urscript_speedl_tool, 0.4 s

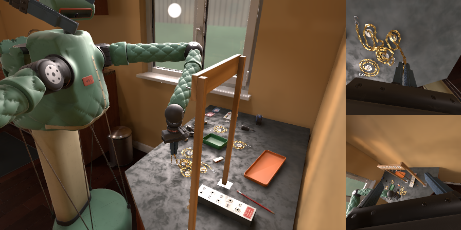R -173 7 469, 84 50 19, -3 40 -92, 110. L 15 642 926, 1 100 0, -93 1 -37, 6. Camera 749, 1 43 90, 100 -2 0

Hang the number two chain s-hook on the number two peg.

speedl(in_tool([0.000, 0.000, 0.000, 0.00, 0.00, 0.00]), a=5) # right
rq_move(0) # right
speedl(in_tool([-0.003, 0.095, 0.081, -0.01, 0.00, -0.01]), a=5) # left
rq_move(255) # left
